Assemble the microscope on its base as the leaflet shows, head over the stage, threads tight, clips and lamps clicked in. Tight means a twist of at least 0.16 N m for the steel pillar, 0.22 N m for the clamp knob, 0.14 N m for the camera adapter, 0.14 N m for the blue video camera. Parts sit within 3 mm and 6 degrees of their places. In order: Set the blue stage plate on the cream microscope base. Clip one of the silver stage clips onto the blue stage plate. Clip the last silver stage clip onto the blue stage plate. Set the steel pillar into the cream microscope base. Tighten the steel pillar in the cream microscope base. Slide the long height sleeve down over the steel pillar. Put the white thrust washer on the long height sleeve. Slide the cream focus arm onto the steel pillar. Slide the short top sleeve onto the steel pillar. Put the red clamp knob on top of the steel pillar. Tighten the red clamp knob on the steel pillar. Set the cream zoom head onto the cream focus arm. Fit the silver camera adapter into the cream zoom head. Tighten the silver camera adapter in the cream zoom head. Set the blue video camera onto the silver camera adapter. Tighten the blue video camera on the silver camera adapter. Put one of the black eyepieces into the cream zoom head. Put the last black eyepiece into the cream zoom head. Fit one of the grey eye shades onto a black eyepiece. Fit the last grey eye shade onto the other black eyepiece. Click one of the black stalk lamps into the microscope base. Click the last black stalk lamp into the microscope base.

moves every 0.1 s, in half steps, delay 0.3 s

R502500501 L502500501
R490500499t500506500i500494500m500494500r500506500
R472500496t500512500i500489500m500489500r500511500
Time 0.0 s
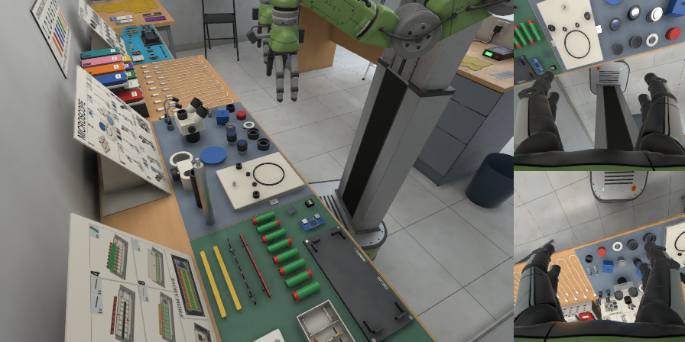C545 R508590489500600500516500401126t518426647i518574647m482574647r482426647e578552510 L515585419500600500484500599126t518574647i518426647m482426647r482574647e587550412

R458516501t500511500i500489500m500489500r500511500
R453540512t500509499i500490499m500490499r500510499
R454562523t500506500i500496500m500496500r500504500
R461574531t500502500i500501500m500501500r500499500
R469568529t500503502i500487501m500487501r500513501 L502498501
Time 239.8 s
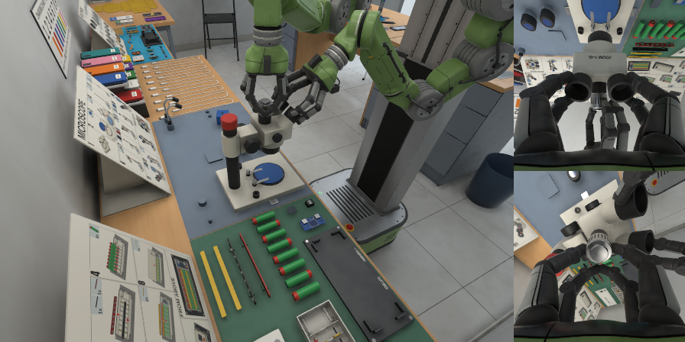C545 R504587390499600495599501489029t518477646i518523646m482505645r482495645e547550452 L519593401431565467542500409074t520545646i518455646m482456646r482545646e621602428

R493502519502618501500 Li502539492m502538491r502461491
R496500521502618501500 Li502539492m502538491r502461491
R501500522500618500500 Li502539492m502538491r502461491
R503502521500616500500 Li502539492m502538491r502461491
R508500521502618501500 Li502539491m502538490r502461491
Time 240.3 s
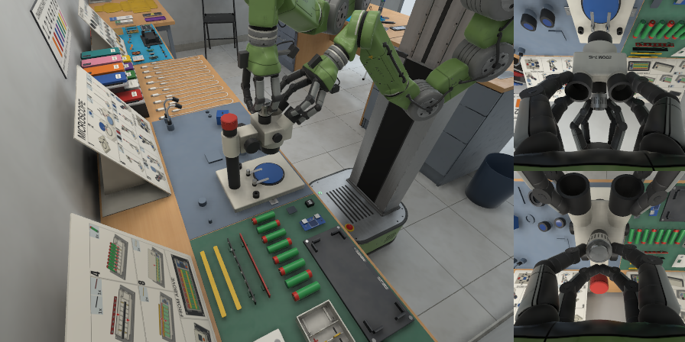C545 R500587392495600499536501407029t518477646i518523646m482505645r482495645e546550452 L519593401431565467542500409074t520545646i518455646m482456646r482545646e621602428

R511500521503618499500 Li502539491m502538490r502461491
R513500517501618498500 Li502539491m502538490r502461491
R517500515500616500500 Li502539492m502538491r502461491
R519500512502610501500 Li502539492m502538491r502461491
R514496508501570498500 Li502539492m502538491r502461491
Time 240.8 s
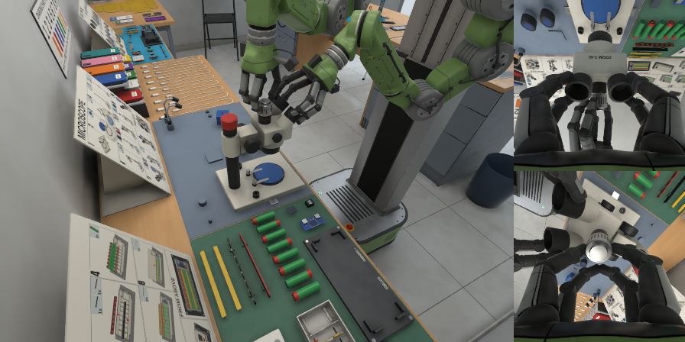C545 R501587397498600504434502425029t518477646i518522646m482505645r482495645e546551453 L519593401431565467542499409074t520546646i518455646m482456646r482545646e621602428

R507492504501526498500 Li503539492m502538491r503461492
Li503539492m503538491r503461492
R502492504500500500500 Li503539491m503538490r503461491
Li503539491m503538490r503461491
Li503539492m503538491r503461491
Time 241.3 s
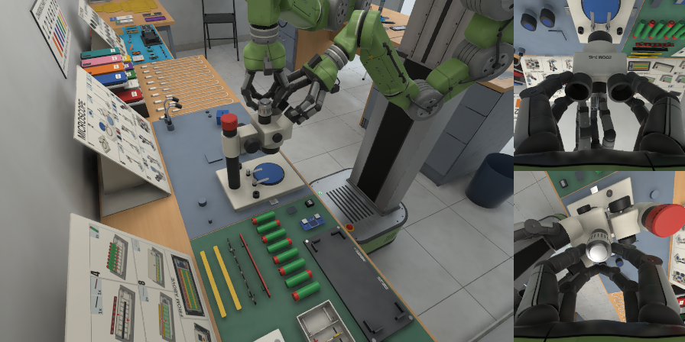C545 R504587399502600505401502489029t518477646i518522646m482505645r482495645e547548454 L519593401431565467542500409074t520546646i518455646m482456646r482545646e621602428

Rt500519493i501473489m500476486r500524486 Li503539492m503538491r503461491
Rt500507498i500490497m500491496r500509496 Li503539492m503538491r503461491
Rt500499500i500501500m500501500r500499500 Li503539491m503538490r503461491
Rt500499500i500501500 Li503539491m503538490r503461491
Rt500499500i500501500m500501500r500499500 Li503539491m503538490r503461491
Rt500499500i500502500m500502500r500498500 Li503539492m503538491r503461491
Rt500495500i500505500m500507500r500493500 Li503539492m503538491r503461491
Rt500491500i500508500m500516501r500484501 Li503539492m503538491r503461491
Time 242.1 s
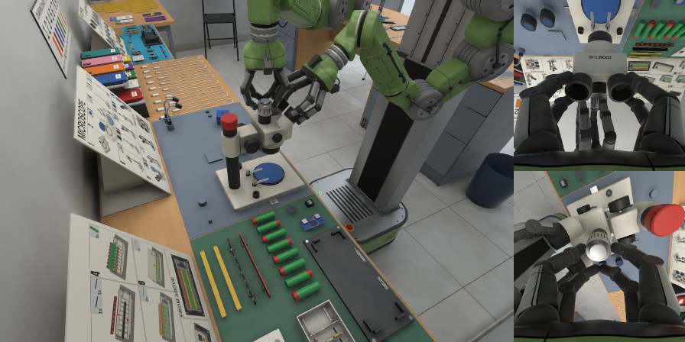C545 R504586399501600505401502489034t518474646i518524647m482507646r482493646e547548454 L519593401431565467542499409074t520546646i518455646m482456646r482545646e621602428

Rt500493500i500505500m500519501r500481501 Li503539491m503538490r503461491
Rt500498500i500501500r500485501 Li503539491m503538490r503461491
R502500504500492500500t500502500i500498500m500508500 Li504539491m503538490r504461491
R496500502500454500500t500504500e499488502 Li504539492m504538491r504461491
R491500499500412500500t500504500 Li504539492m504538491r504461491e502500501
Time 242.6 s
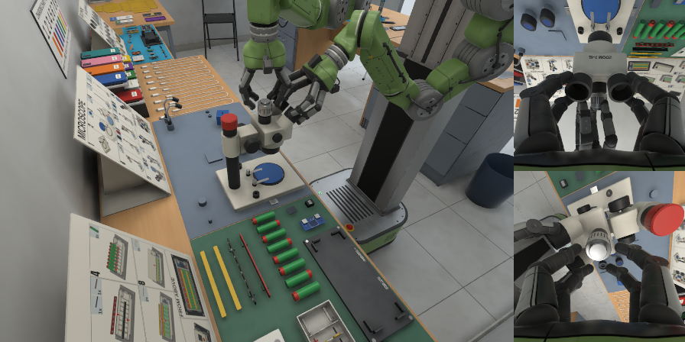C545 R504586399502600505401502489049t518466646i518531647m482521646r482479646e547548454 L519593401431565467542500409074t520546646i518455646m482456646r482545646e621602428

R489498495497390501500m500501500 Li504539491m504538490r504461491
R491502492499388502500e500482500 Lt498475496i504539491m504538490r504461491e496506500
R490498489499388502500 Li504538491m504538490r504461491
R494500487500386500500 Li504539491m504538490r504461491
R498500487500388500500 Li504539492m504538491r504461491
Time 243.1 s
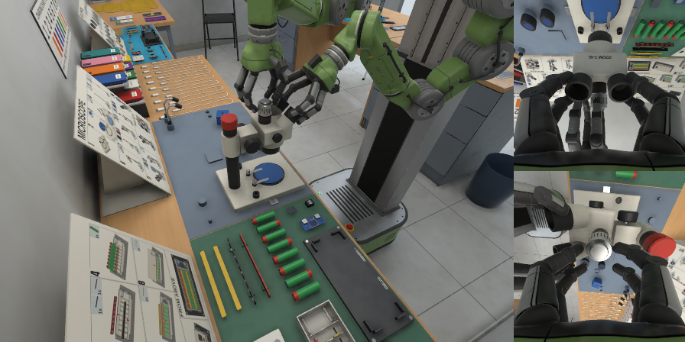C545 R502587398499600505421502439043t518470646i518529647m482529647r482471647e547545454 L519593401431564467542499409074t520546646i518455646m482456646r482545646e621602428

R502498485497388501500 Li504539492m504538491r504461491
R506498487497388501500 Li504539492m504538491r504461491
R509498489499388502500 Li504539492m504538491r504461491
R512498489500386500500 Li504539492m504538491r504461491
R515498491500386500500e503500499 Li504539492m504538491r504461491
